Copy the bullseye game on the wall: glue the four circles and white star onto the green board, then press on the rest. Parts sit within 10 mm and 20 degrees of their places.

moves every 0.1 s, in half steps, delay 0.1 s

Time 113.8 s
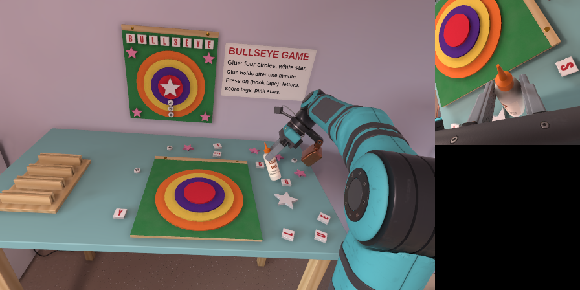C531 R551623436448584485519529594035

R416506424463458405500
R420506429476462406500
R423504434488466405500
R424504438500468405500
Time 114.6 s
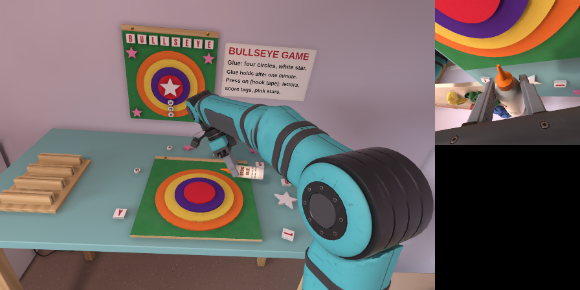C531 R525626415557577471517524596035

R421512454552466420500
R431518463550470436500
R449522473539478456500
R471518485522488477500
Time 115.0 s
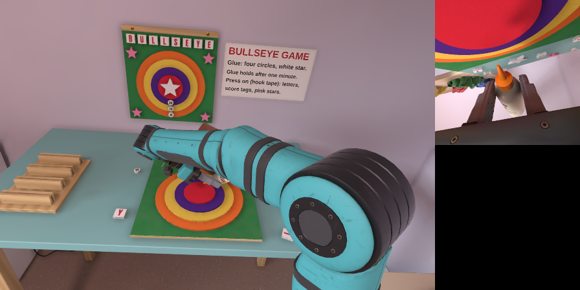C531 R512628408588548502502491600035

R489510493511494490500
hold
hold
hold
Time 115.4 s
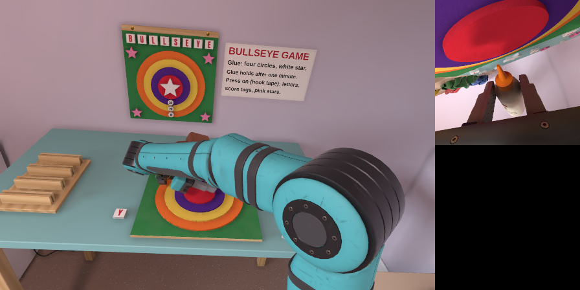C531 R510631407591541509498484599035

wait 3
R503498497
hold
hold
R502496499
hold
hold
R502510499
R503522497
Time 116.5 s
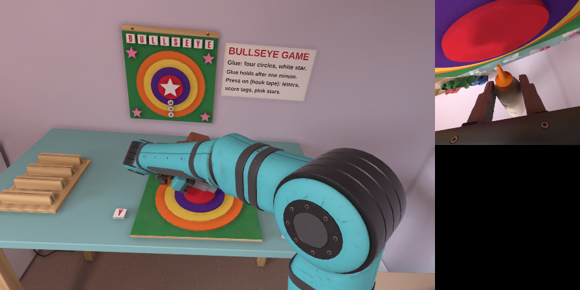C531 R510631407591541509498485599035

R503528497
R502522499
R502512507
R501504515
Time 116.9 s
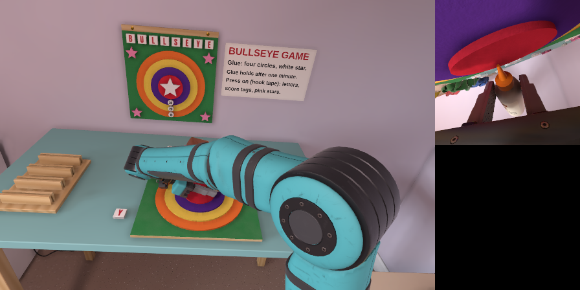C531 R510635407591541509498485599035

R499500522
R499498522
R500496516
R500496508500500498500
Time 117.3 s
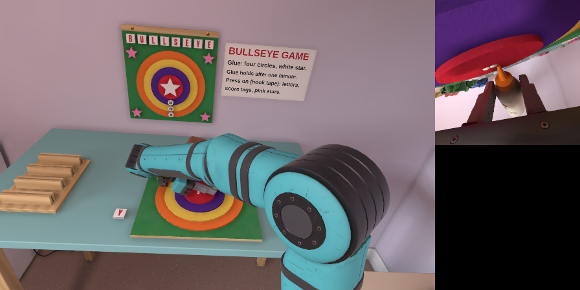C531 R510636410591541508498485599035

hold
hold
hold
hold
R503484497500502502500
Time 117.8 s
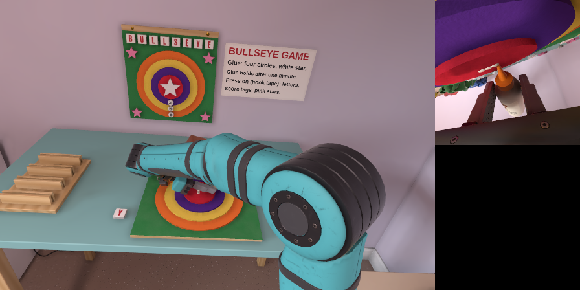C531 R510635411591541509498484599035

R508472500495504505500
R525462506481512518500
R546462515467520535500
R568470525453528557500
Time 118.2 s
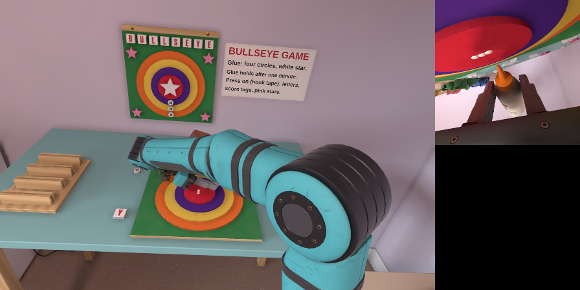C531 R512632412589546503502490599035

R581476532448532572500
R584482537451532583500
R583484539460532587500
R578486542472530592500
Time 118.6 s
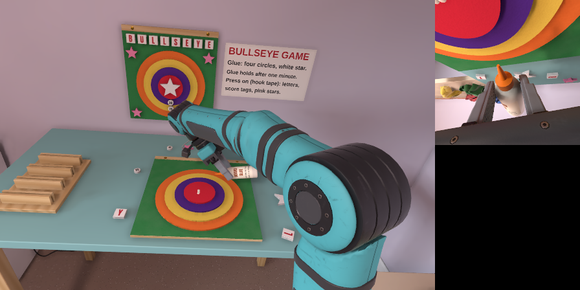C531 R524629417562573471517523596035

R578486544484530593500
R577488549493530595500
R578488554506532596500
R579486558516534596500
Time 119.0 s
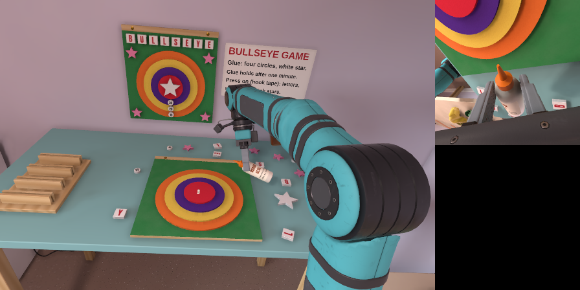C531 R537627425510589456515542590035

R583484563530536596500
R588482571541542592500
R595484576554548589500
R600486582564554583500
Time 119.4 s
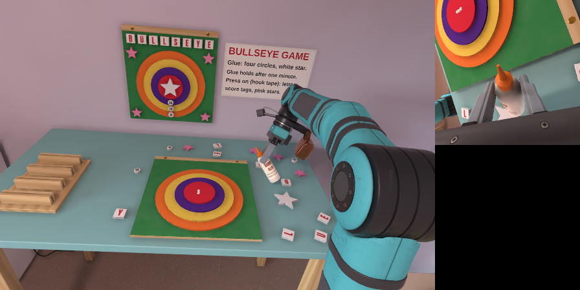C531 R550625436453585475512534593035

R600492580569556570500
R593500574567554555500
R571514556553546537500
R545526534534530523500
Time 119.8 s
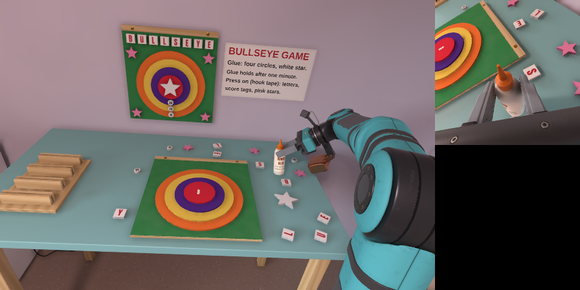C531 R567624449423560522532507594035

R519532515516516510500
R505528503
R498518500502502500500
hold
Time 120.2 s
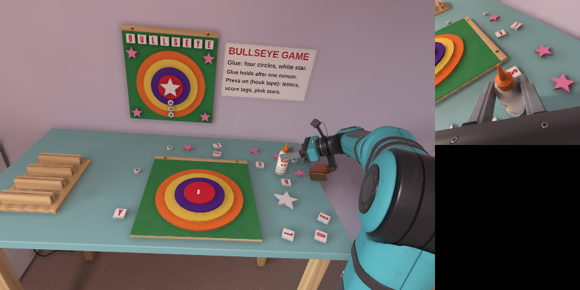C531 R571629453422551536541500591035

hold
hold
R499500498498500501532
hold
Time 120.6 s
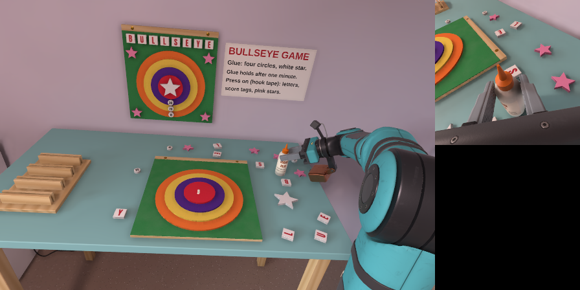C531 R571629453422551536541499591035

hold
hold
R500496498
R510490494
R524480485500500498519
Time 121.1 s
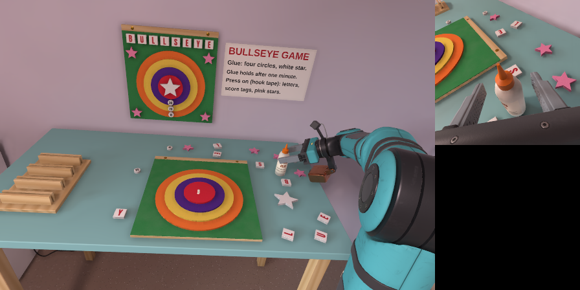C531 R571630453421551535541501591067

R542468469499498496500
R552458449492496490500
R542460420481490477500
R523470397469486459500
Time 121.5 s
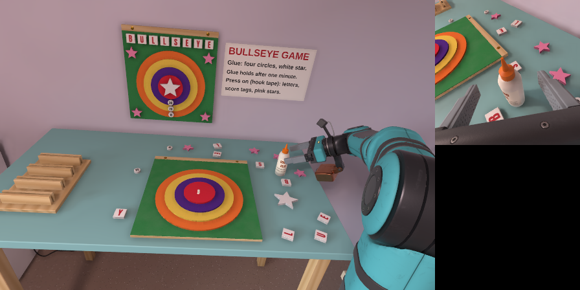C531 R576626449422553534541501591086

R502490375460482437500
R489516368458480420500
R482546380461480408500
R477570402468484402500
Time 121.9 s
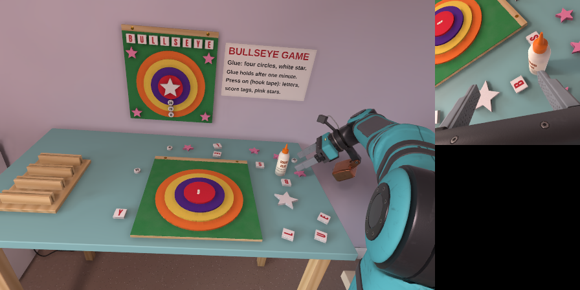C531 R579623431439578516534508594086

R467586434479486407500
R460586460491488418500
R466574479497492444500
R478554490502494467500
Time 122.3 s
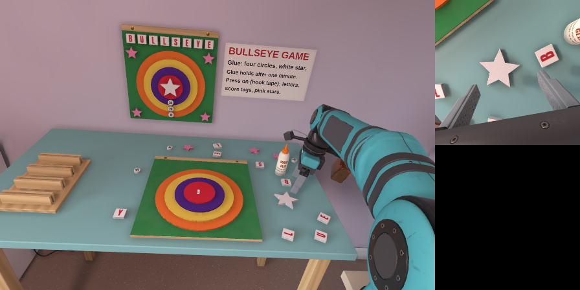C531 R574636417486599499530505595086

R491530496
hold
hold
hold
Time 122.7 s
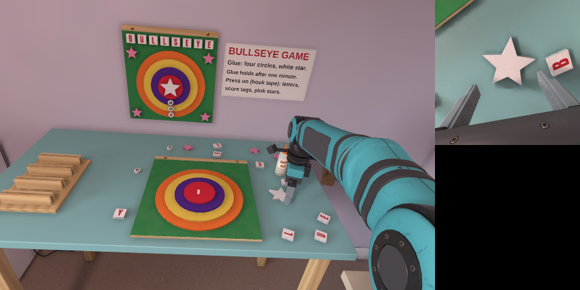C531 R571643416500600500528500596086

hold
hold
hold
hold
